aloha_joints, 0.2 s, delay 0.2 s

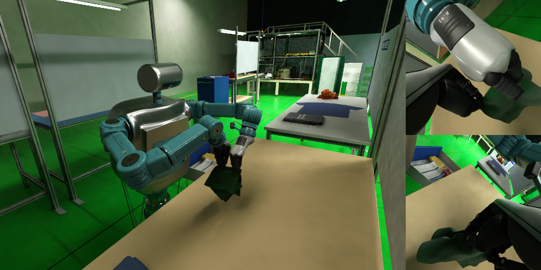R joints 90 24 -68 101 96 -74 -18, 448 8 1009, -1 -1 -100, -3 100 -1, 2, tips 15 34 124, 21 50 125, 8 51 125. L joints 100 24 -81 85 104 -65 -24, 522 1 1008, 0 0 -100, -12 99 0, 0, tips 16 -34 124, 22 -48 125, 4 -45 124. Torso joints 255. Base. Camera 893 -675 1435, -58 74 -34, 79 61 -3
[1.750, 0.411, -1.414, 1.489, 1.812, -1.132, -0.411, 0.00, 0.016, -0.034, 0.124, 0.022, -0.048, 0.125, 0.004, -0.045, 0.124, 1.574, 0.422, -1.184, 1.755, 1.670, -1.299, -0.310, 0.02, 0.015, 0.034, 0.124, 0.021, 0.050, 0.125, 0.008, 0.051, 0.125, 0.255, 0.000, 0.000, 0.000]

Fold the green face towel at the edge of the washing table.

[1.750, 0.418, -1.413, 1.521, 1.807, -1.130, -0.394, 0.00, 0.020, -0.072, 0.105, 0.017, -0.022, 0.110, 0.005, -0.034, 0.117, 1.572, 0.432, -1.185, 1.790, 1.663, -1.294, -0.274, 0.00, 0.020, 0.073, 0.105, 0.018, 0.025, 0.111, 0.005, 0.039, 0.118, 0.255, 0.000, 0.000, 0.000]
